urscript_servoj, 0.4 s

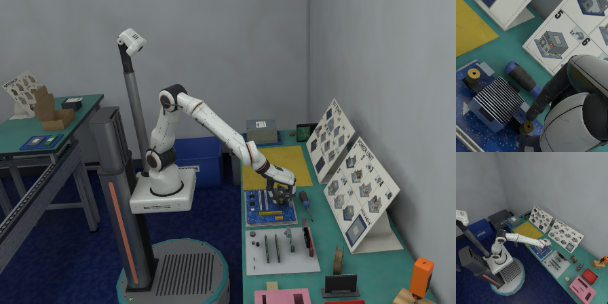R joints 37 19 100 29 50 -91, 612 -267 53, 0 -1 -100, 97 24 0, 11, tips 21 44 177, 22 90 179, 9 62 105, -14 57 94, -30 55 84. Torso joints 429. Base. Camera 513 -1717 1048, -7 89 -46, 100 3 -9
servoj([0.6382, 0.3378, 1.7511, 0.5141, 0.8655, -1.5889])
rq_move(235)
set_thumb([0.021, 0.044, 0.177])
set_index([0.022, 0.090, 0.179])
set_middle([0.009, 0.062, 0.105])
set_ring([-0.014, 0.057, 0.094])
set_little([-0.030, 0.055, 0.084])
set_torso([0.429])
set_base([0.000, 0.000, 0.0000])

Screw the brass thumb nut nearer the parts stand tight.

servoj([0.6458, 0.3555, 1.7292, 0.5050, 0.9148, -1.6416])
rq_move(240)
set_thumb([0.021, 0.046, 0.177])
set_index([0.022, 0.086, 0.179])
set_middle([0.009, 0.061, 0.105])
set_little([-0.030, 0.056, 0.084])
